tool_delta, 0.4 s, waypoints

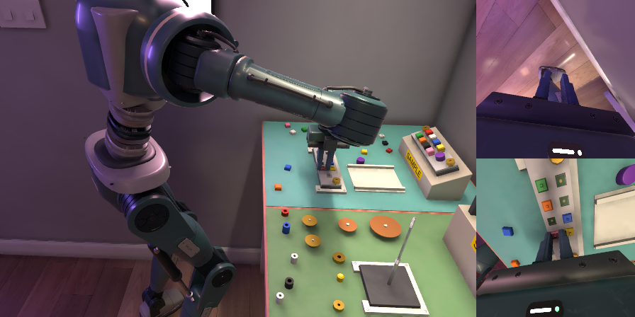R 251 618 855, 0 100 -1, 100 0 -5, 14. L -422 1051 1098, -1 100 -2, 84 2 55, 21. Base. Camera 1454, 1 57 82, 100 -1 0

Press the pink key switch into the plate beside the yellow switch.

R500500518500500500493 L500500500500500500500 B500500500
